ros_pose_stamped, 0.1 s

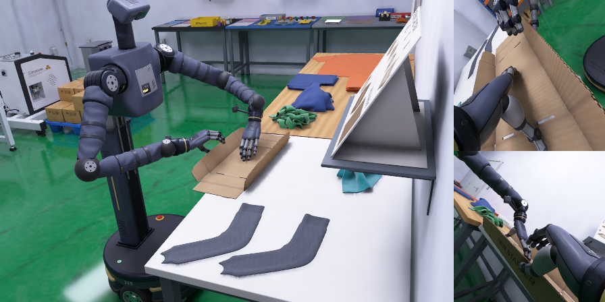R 429 -19 870, 54 54 -65, 46 45 76, 44, tips 15 16 125, 21 75 125, 4 75 125, -13 76 122, -28 78 109. L 532 99 794, 5 4 -100, 3 100 4, 96, tips 16 37 105, 14 -137 97, 1 -149 102, -17 -139 104, -39 -123 85. Base. Camera 1114 -1431 1575, -37 82 -42, 92 38 -8
right_pose: {position: {x: 0.4293, y: -0.0193, z: 0.8696}, orientation: {x: 0.350, y: 0.837, z: 0.388, w: 0.161}}
right_gripper: {position: 0.0440}
right_thumb: {thumb_x: 0.0146, thumb_y: 0.0161, thumb_z: 0.1247}
right_index: {index_x: 0.0209, index_y: 0.0752, index_z: 0.1254}
right_middle: {middle_x: 0.0043, middle_y: 0.0749, middle_z: 0.1251}
right_ring: {ring_x: -0.0126, ring_y: 0.0761, ring_z: 0.1218}
right_little: {little_x: -0.0276, little_y: 0.0778, little_z: 0.1091}
left_pose: {position: {x: 0.5320, y: 0.0993, z: 0.7942}, orientation: {x: 0.017, y: 0.999, z: 0.021, w: 0.025}}
left_gripper: {position: 0.0960}
left_thumb: {thumb_x: 0.0156, thumb_y: 0.0367, thumb_z: 0.1052}
left_index: {index_x: 0.0140, index_y: -0.1368, index_z: 0.0966}
left_middle: {middle_x: 0.0009, middle_y: -0.1490, middle_z: 0.1021}
left_ring: {ring_x: -0.0165, ring_y: -0.1389, ring_z: 0.1036}
left_little: {little_x: -0.0388, little_y: -0.1234, little_z: 0.0848}
base: {forward: 0.0000, left: 0.0000, turn_left: 0.000}

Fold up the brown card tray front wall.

right_pose: {position: {x: 0.4417, y: -0.0202, z: 0.8758}, orientation: {x: 0.354, y: 0.847, z: 0.366, w: 0.151}}
right_gripper: {position: 0.0284}
right_thumb: {thumb_x: 0.0138, thumb_y: 0.0301, thumb_z: 0.1227}
right_index: {index_x: 0.0208, index_y: 0.0757, index_z: 0.1255}
right_middle: {middle_x: 0.0044, middle_y: 0.0750, middle_z: 0.1251}
right_ring: {ring_x: -0.0127, ring_y: 0.0763, ring_z: 0.1218}
right_little: {little_x: -0.0275, little_y: 0.0777, little_z: 0.1091}
left_pose: {position: {x: 0.5255, y: 0.1030, z: 0.7773}, orientation: {x: 0.030, y: 0.997, z: 0.064, w: 0.010}}
left_thumb: {thumb_x: 0.0165, thumb_y: 0.0366, thumb_z: 0.1058}
left_index: {index_x: 0.0142, index_y: -0.1367, index_z: 0.0972}
left_middle: {middle_x: 0.0057, middle_y: -0.1408, middle_z: 0.1107}
left_ring: {ring_x: -0.0115, ring_y: -0.1286, ring_z: 0.1126}
